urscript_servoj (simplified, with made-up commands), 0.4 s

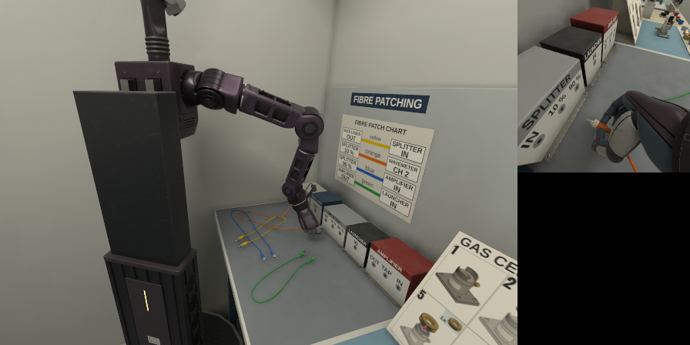R joints 44 72 -121 90 32 -49 -128, 208 -511 45, 48 -28 -83, -82 -46 -33, 3, tips 15 26 90, 16 45 92, 6 38 55, -8 36 48, -18 34 44. Torso joints 909. Base. Camera -638 -478 576, 92 22 -34, 24 -97 1
servoj([0.7705, 1.2485, -2.1172, 1.5637, 0.5533, -0.8503, -2.2319])
rq_move(246)
set_thumb([0.015, 0.026, 0.090])
set_index([0.016, 0.045, 0.092])
set_middle([0.006, 0.038, 0.055])
set_ring([-0.008, 0.036, 0.048])
set_little([-0.018, 0.034, 0.044])
set_torso([0.909])
set_base([0.000, 0.000, 0.0000])

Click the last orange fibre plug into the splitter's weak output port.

servoj([0.7681, 1.2321, -2.1199, 1.4348, 0.5953, -0.7388, -2.3110])
rq_move(254)
set_thumb([0.016, 0.030, 0.088])
set_index([0.017, 0.041, 0.090])
set_middle([0.006, 0.038, 0.054])
set_ring([-0.009, 0.036, 0.048])
set_little([-0.018, 0.035, 0.043])
set_base([0.000, 0.000, -0.0001])
